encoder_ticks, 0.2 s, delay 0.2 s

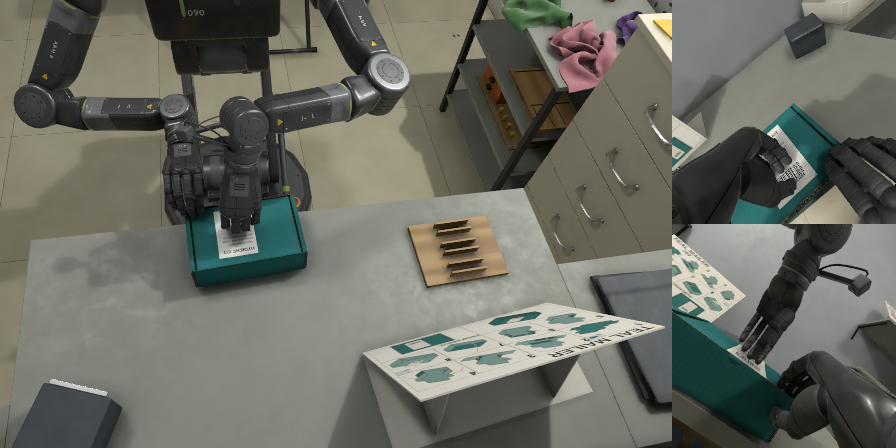R joints 33 34 -71 124 -45 -75 79, 466 -75 865, 75 3 -66, 66 5 75, 25, tips 15 27 124, 21 67 125, 4 68 125, -12 68 122, -27 69 109. L joints 80 20 -77 94 57 -83 67, 505 -7 892, -22 -8 -97, -97 12 21, 17, tips 15 -34 125, 22 -68 127, 4 -63 127, -12 -60 121, -27 -62 109. Torso joints 255. Base. Camera 1074 31 1800, -49 16 -86, 16 98 9
2423,2438,1235,3456,1536,1200,2950,25,15,27,124,21,67,125,4,68,125,-12,68,122,-27,69,109,2957,2273,1174,3121,2692,1100,2811,17,15,-34,125,22,-68,127,4,-63,127,-12,-60,121,-27,-62,109,255,0,0,2048

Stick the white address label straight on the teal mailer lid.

2423,2437,1236,3449,1544,1203,2953,24,15,28,124,22,67,125,4,65,125,-12,65,121,-27,69,109,2938,2318,1176,3171,2702,1090,2811,10,15,-34,125,21,-56,125,4,-60,126,-12,-60,122,-27,-62,109,254,0,0,2048
